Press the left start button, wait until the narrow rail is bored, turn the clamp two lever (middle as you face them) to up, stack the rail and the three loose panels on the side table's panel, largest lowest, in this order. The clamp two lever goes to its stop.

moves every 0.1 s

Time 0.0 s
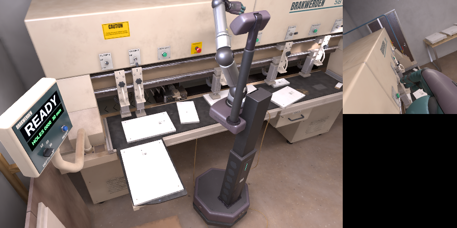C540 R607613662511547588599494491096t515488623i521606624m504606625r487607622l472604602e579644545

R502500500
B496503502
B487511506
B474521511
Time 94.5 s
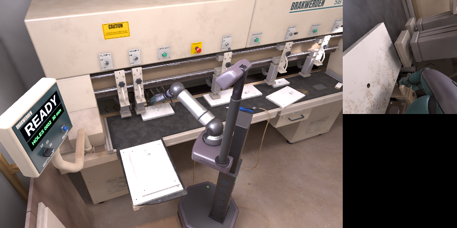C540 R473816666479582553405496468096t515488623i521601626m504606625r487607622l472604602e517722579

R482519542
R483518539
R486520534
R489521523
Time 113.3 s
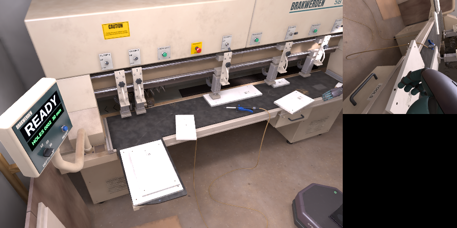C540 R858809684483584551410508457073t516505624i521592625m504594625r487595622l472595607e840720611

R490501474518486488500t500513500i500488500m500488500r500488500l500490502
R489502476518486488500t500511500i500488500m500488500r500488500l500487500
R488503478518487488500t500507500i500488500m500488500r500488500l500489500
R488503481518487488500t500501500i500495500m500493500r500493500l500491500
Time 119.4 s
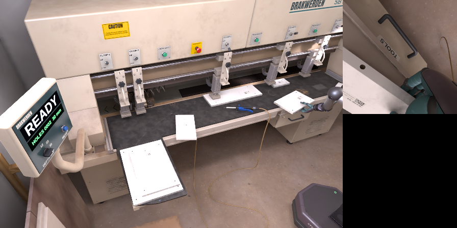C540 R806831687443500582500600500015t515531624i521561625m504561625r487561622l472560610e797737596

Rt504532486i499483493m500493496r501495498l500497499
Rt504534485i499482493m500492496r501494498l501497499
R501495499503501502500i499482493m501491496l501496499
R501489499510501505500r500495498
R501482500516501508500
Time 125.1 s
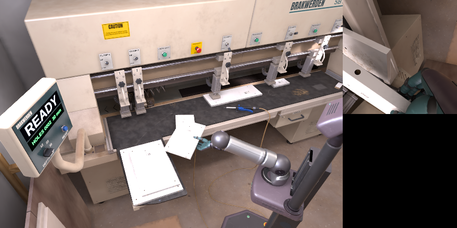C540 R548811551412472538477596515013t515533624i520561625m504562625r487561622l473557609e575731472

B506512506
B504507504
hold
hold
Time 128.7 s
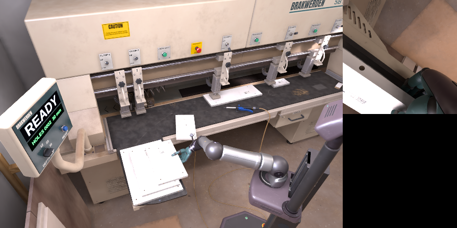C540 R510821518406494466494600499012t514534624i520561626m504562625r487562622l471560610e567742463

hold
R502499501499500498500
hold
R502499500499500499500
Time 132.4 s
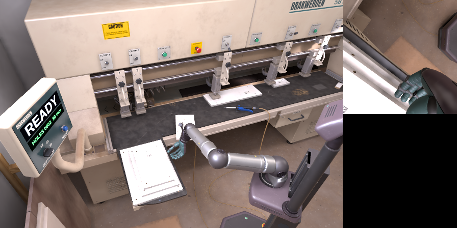C540 R507806513418546467542589517032t515523625i521570626m504570625r487571622l473573610e569734443

R529480510496500510500
hold
hold
hold
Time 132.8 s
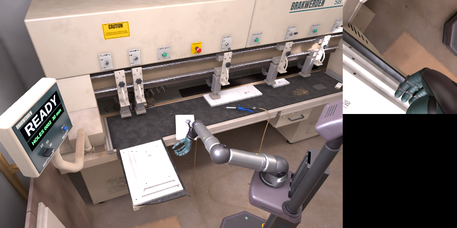C540 R514801516414537465534593514032t515523625i521570626m504570625r487571622l473573610e571728445

R502499500
hold
R503500501500501500500
R506503504501508501500
R509507508502515503500
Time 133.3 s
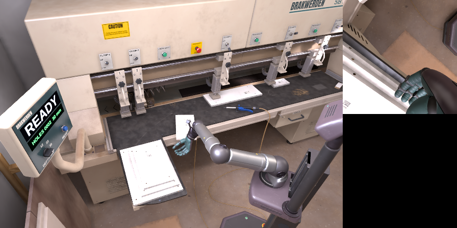C540 R514801516413537467535593514032t515523625i521570626m504570625r487571622l473573610e571728445

R512509511503521504500
R514510513503523505500
R515511513503524505500
R515511513503525505500
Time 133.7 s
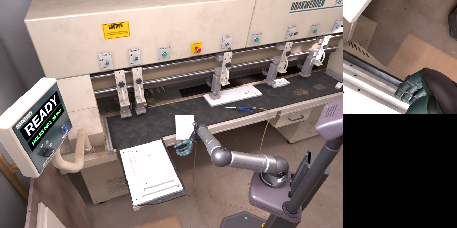C540 R517803520407534486533594509032t515523625i521570626m504570625r487571622l473573610e571728440

R514512513503525504500e500508479
R514511513504525504500e500510479
R514511513504525504500e500512480
R514511514504525505500e500512481
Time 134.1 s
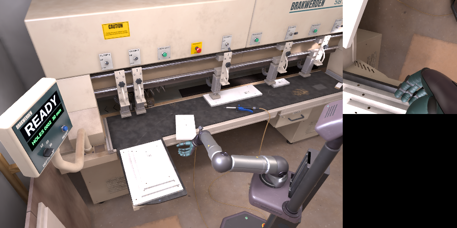C540 R521808526406529516530595504032t515523625i521570626m504570625r487571622l473573610e571731433

R513511514503525505500
R513511514503525505500
R513512513503525505500
R513512513503525505500
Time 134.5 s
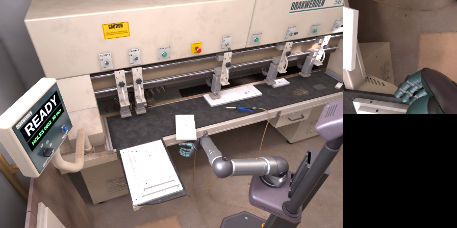C540 R525811531411523539525597500032t515523625i521570626m504570625r487571622l473573610e572734428

R513511513503525505500
R512511514503525505500
R511511513504524505500
R511511514504524505500
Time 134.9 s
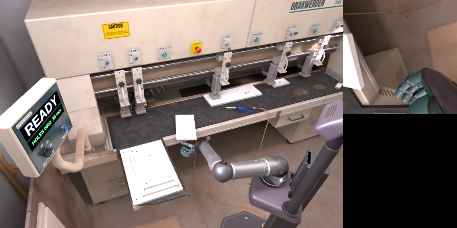C540 R529815537426516565519598497032t515523625i521570626m504570625r487571622l473573610e572738425

R511512514503525505500
R511512515503525505500
R510512515503525505500
R510511515503525505500
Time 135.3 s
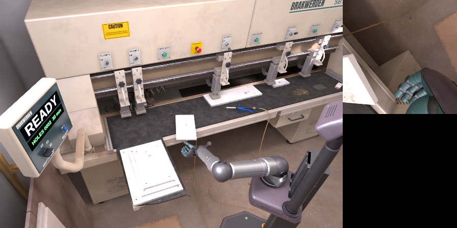C540 R532818541443511581513599496032t515523625i521570626m504570625r487571622l473573610e571738427

R510511515503524505500
R510510515503524505500
R510511515503524505500
R510510516503525505500
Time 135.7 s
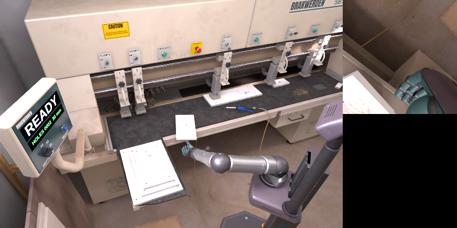C540 R536822547469505595506600497032t515523625i521570626m504570625r487571622l473573610e570733437

R510511516503525505500
R510510516503524504500
R508508511502517503500
hold
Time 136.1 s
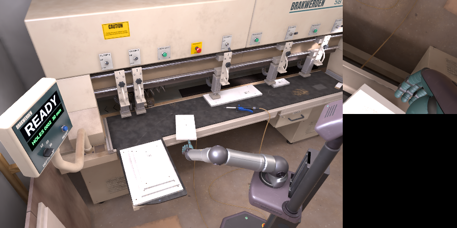C540 R540825553494500600501600500032t515523625i521570626m504570625r487571622l473573610e569733448

hold
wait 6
R502499501
hold
hold
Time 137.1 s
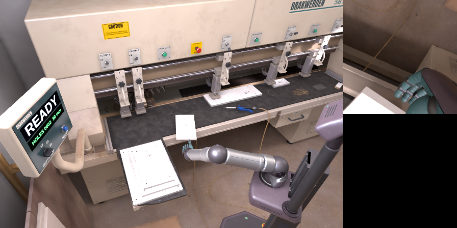C540 R540826553497500600500600500032t515523625i521570626m504570625r487571622l473573610e569734449

R501507513
R501513525
R501516535
R501513538500500500500
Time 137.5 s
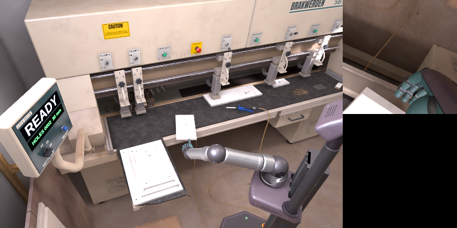C540 R540829559498500600500600500032t515523625i521570626m504570625r487571622l473573610e568737454

R501507538
R502503538
R502500538
R502500538
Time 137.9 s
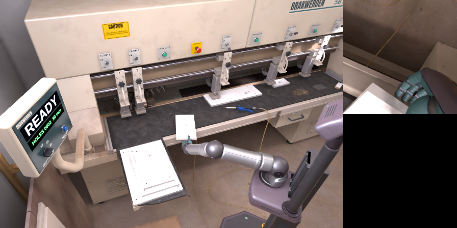C540 R540831571498500600500600500032t515523625i521570626m504570625r487571622l473573610e568741465

R502500538
R501500536
R501499526
hold
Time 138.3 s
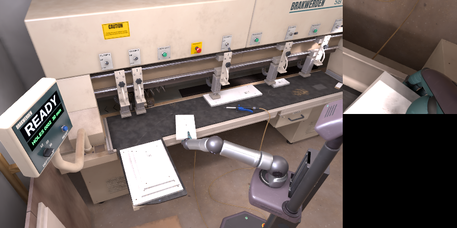C540 R540831583498500600500600500032t515523625i521570626m504570625r487571622l473573610e570743475

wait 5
R501500499
hold
hold
Rt500506500i500494500m500495500r500495500l500496500
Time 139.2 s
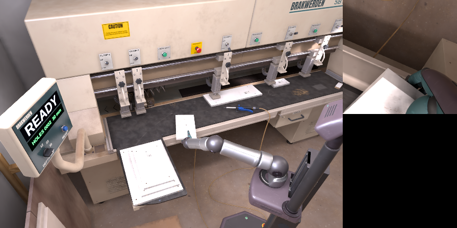C540 R539831584497500600500600500032t515523625i521570626m504570625r487571622l473573610e570743476

hold
Rt500506500i500494500m500495500r500495500l500496500
Rt500506500i500494500m500495500r500495500l500495500
Rt500505500i500494500m500495500r500495500l499495500
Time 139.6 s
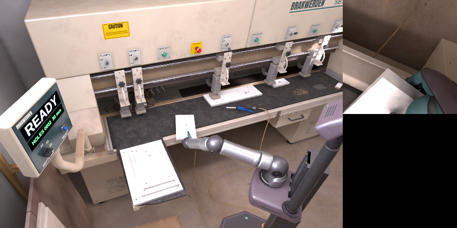C540 R539831583497500600500600500020t515529625i521564626m504565625r487566622l473569610e570743476

Rt500503500i500494500m500495500r500495500l500495500
Rt500500499i500498500m500495500r500495500l500494500
Rt500509497i500494498m500498499r500493500l500492500
Rt502523492i499488495m501496497r501496499
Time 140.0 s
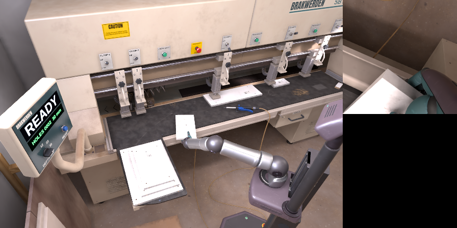C540 R539831583497500600500600500015t515530625i521560626m504560626r487560622l473560610e570743476

Rt504534486i499482493m501493496r501495498
R501495500503500500500t504537483i499481492m501492496r501493497l501496499
R501489500509501498500r501494498
R501482500514501497500
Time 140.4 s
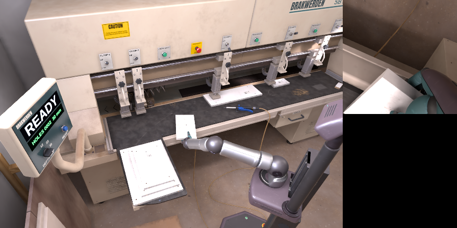C540 R540830584498497600501600503012t515532624i521559626m504560625r487559622l472558610e569744474

R501476499517501497500
R500472495516500497500
R500468488512500498500
R501464482i498479491
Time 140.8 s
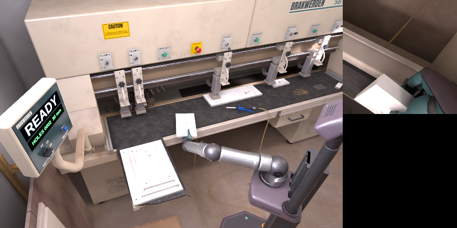C540 R539822582498482598505598518013t516533624i521560626m505560624r488559622l473556609e567749465

R501463477
R501462474
R501462473
R501462472t503534484i502477491
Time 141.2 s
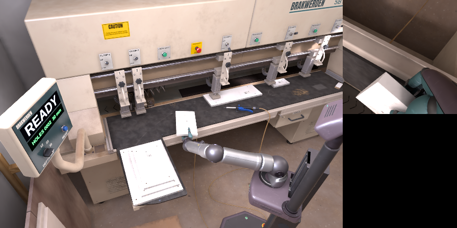C540 R540811574497480598505598520013t516533624i518561626m504560625r488558622l473555609e567739456

R501462472
R501468477
R501479485
hold
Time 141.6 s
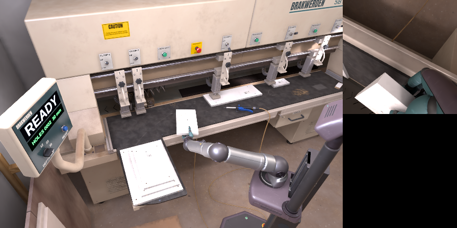C540 R540801566497480598505598520013t516533624i520561626m505560625r488559622l473555609e570730449

hold
hold
hold
R502498501503500501500
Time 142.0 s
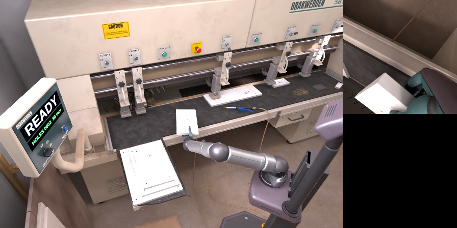C540 R540800566498480598505598520013t516533624i520561626m505560625r488559622l473555609e570729449

R501498497
R495499480503498500500
R488499459503496500500
R482499443502495500500
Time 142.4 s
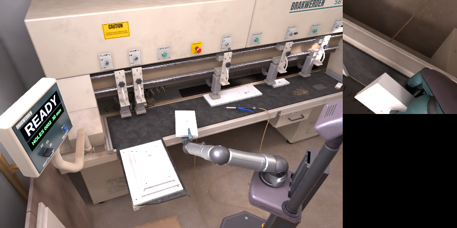C540 R537800559495478598505597522013t516533624i520561626m505560625r488559622l473555609e570730444

R480499435502495500500
R479500434502495500500t502533485m500492498r500494497l501499500
R479500434502495500500
R480500434502494501500
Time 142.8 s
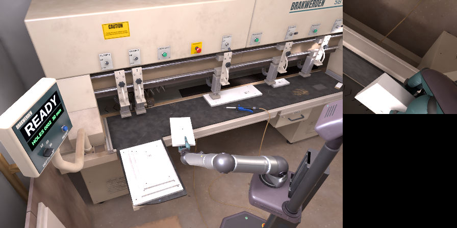C540 R531801537489478597504597522013t516533624i520561626m504561625r487558621l474555609e573727431

R480500433502494500500
R480500433502494500500
R479500434502495500500
R479500434502495501500
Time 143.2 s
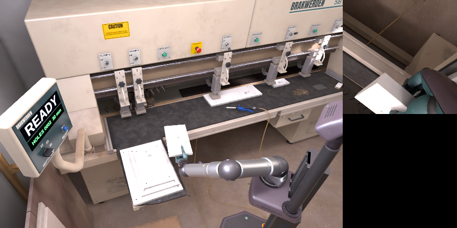C540 R525801518484478596503597523013t516533624i520561626m504561625r487558621l474555609e578726419

R479500434502495501500
R479500433502494500500
R480500434502494500500t501533485r501495498l500500499
R480500433502494500500
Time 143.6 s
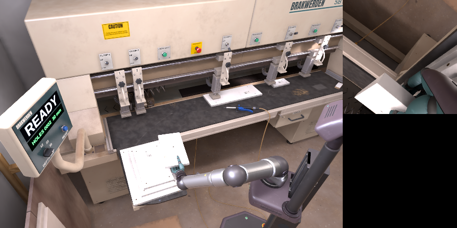C540 R517802494477477595501597524013t516533624i520561626m504561625r487558621l474555609e582725411

R480500434502495501500
R479500434502495501500
R479500434502495501500
R479500434502494500500
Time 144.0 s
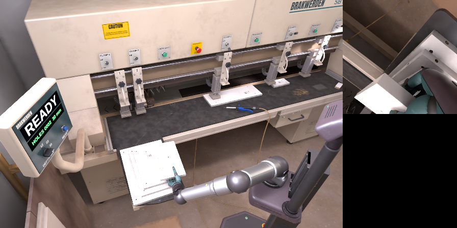C540 R511802472472477593500597524013t516533624i520561626m504561625r487559621l474555608e585727405

R480500434503494500500
R480500434502494500500
R481499437502495501500
R487499454502496501500
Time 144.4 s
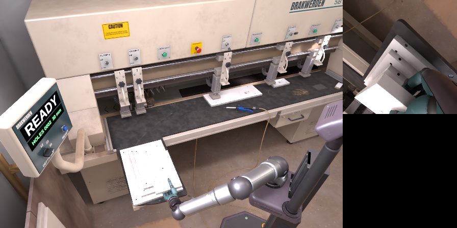C540 R504803451466476591499597525013t516533624i520561626m504561625r487559621l474555608e587732400

R493498475
Rt500533485m500491496
hold
hold
hold
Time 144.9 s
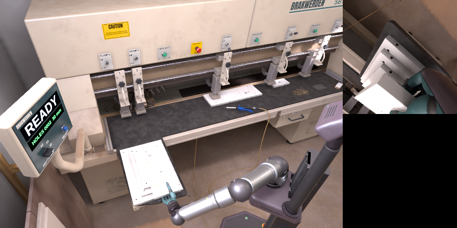C540 R503803447464476590499597525013t516533624i520561626m504561625r487559621l474555608e587734398

hold
hold
hold
R502497502
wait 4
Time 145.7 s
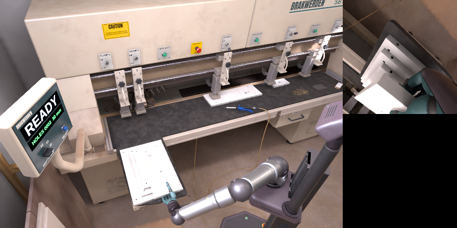C540 R503803447464476590499597525013t516533624i520561626m504561625r487559621l474555608e587733398

R497507501500500501500
R492516502498500501500
R488523502497499501500
R488524502496499501500
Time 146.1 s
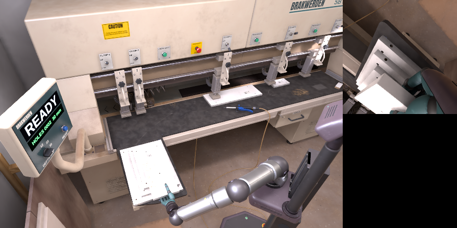C540 R500808447464479591499597522013t516533624i520561626m504561625r487559621l474555608e585737400

R491522502493499501500
R495519501490499501500t499532486l499500500
R498516501488499501500
R500512501487499501500
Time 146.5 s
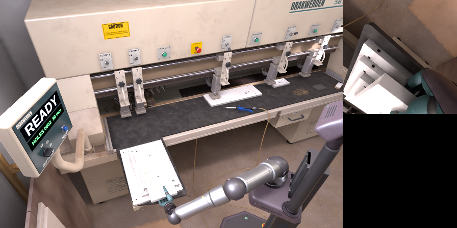C540 R498815448463489592499599511013t515533624i520560626m504560625r487559621l473557609e583738403

R501509500
R501504500494500501500t501533485i499479491m500492497l501498499
hold
R501500500498500501500
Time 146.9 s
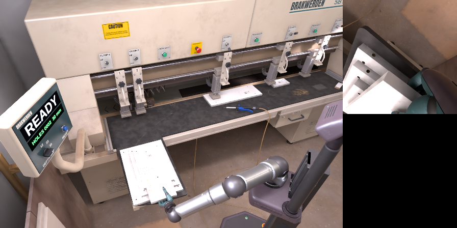C540 R498817448463495593499600505012t513533624i517560625m503560625r487560622l472559609e582736404

hold
Rt504533486i503478491l502497499
R502499500498500500500t503525491i503481493m501494498r500495498
Rt500509498i499494498m500498499r500498499l500499500
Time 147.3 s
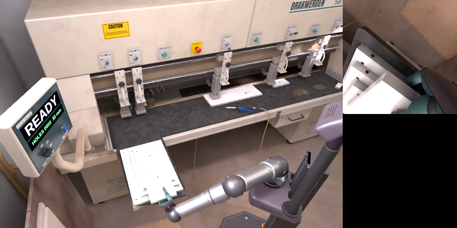C540 R498817448463496593498600504012t513532624i527559626m504560625r487559622l473558609e582736405

Rt499500500i491502500m500502500r500501500l499501500
Rt500498500i495503500m500504500r500504500l499503500
Rt500496500i498505500m500505500r500505500l499505500
Rt501490499i499511499m500510500r500511500l500513500
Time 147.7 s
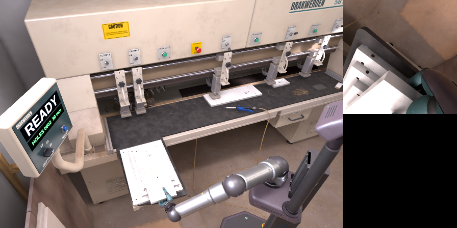C540 R498817448463497593499600503021t512529625i518564626m504565625r487564622l472563609e582735405

Rt502492499i501510499m500507500r501508500l500511500
Rt502496500i502505500l501508500
Ri503500500
R501500501m500503500
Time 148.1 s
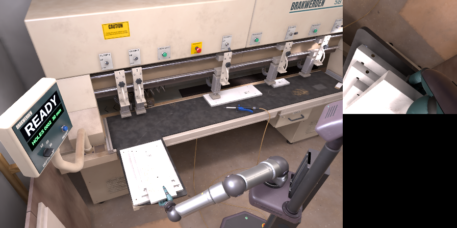C540 R498817448463497593499600503032t514523625i521570625m504568625r488571622l473573609e582735405

R502500499t501501500m500504501
R507499486
R512498471499501499500m500505501
R516497458498501499500
R517496455497501499500m501500500
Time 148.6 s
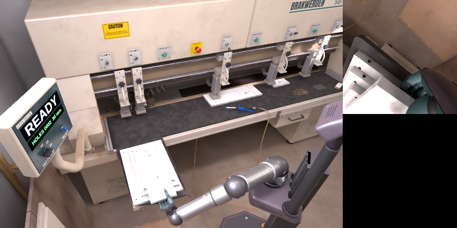C540 R500817441464498593499600502033t515523624i521570625m504572626r488571622l473573609e584735403

R514493460494500498500m500498500
R509490469491500497500e508486497
R502484481485499495500
R497481492481499493500
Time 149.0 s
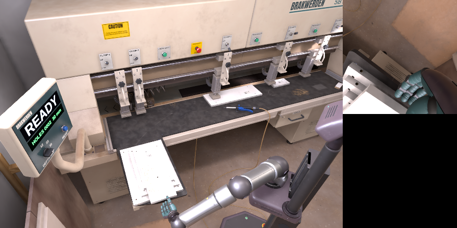C540 R504815430464505593502600496032t515523624i521570625m504571626r488571622l473573609e587730401

R492480504478499492500
R490483513478499492500
R489488523478499492500
R489492530478499492500
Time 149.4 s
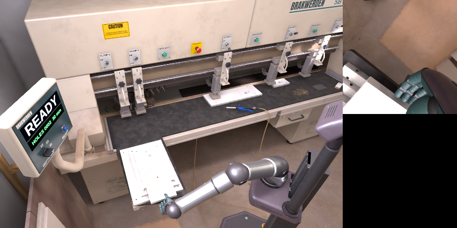C540 R501811432465532588513595470032t515523624i521570625m504571626r488571622l473573609e584720413

R488494534478500492500
R488495538480500493500
R487496541485500495500
R487497543491500497500
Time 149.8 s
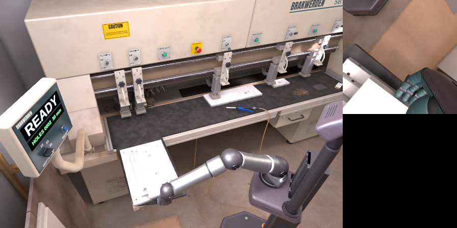C540 R497811442468554578521584451032t515523624i521570625m504571626r488571622l473573609e579716430

R486498544495500499500m500499499
R487499544497500499500
R487499543m501498499
R488499540498500499500
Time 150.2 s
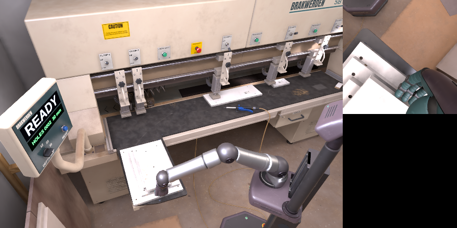C540 R492810455469558575522581446032t515523624i521570625m504571625r488571622l473573609e576718439

R490499533
R494498523500500500500
R501490503504500502500
R507482483509500504500m499498500
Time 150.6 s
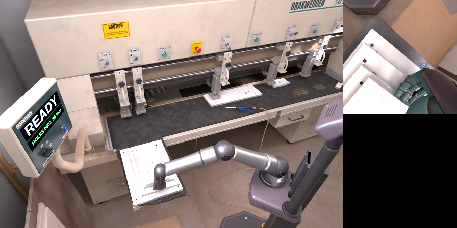C540 R488810463469559575523581446032t515523624i521570625m505571625r488571622l473573609e575719443

R512475469512500505500
R515472461513500505500m499501501
R516471461514500505500
R515472463513500505500m500501500
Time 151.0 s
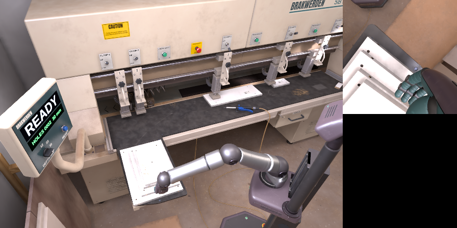C540 R492801453466546582518589458032t515523624i521570625m504570625r488571622l473573609e580714432

R511480473510500504500
R507488485
hold
hold
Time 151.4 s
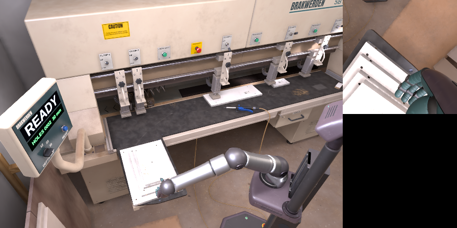C540 R495796446465538586515593465032t515523624i521570625m504570625r488571622l473573609e583712425

hold
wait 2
R502500500
R502500499
hold
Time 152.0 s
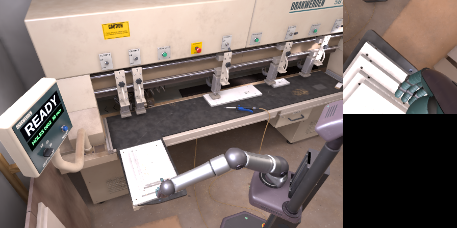C540 R495796446465537586514593466032t515523624i521570625m504570625r488571622l473573609e583712425

hold
hold
hold
B500499500
B499496499
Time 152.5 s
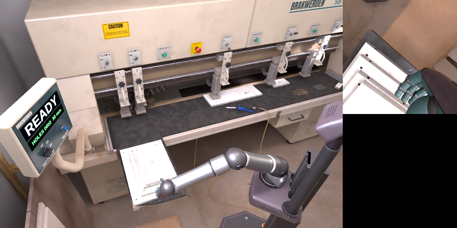C540 R495796446465537586515593466032t515523624i521570625m504570625r488571622l473573609e583712425

B499492497
B498487495
B497482494
B496478493
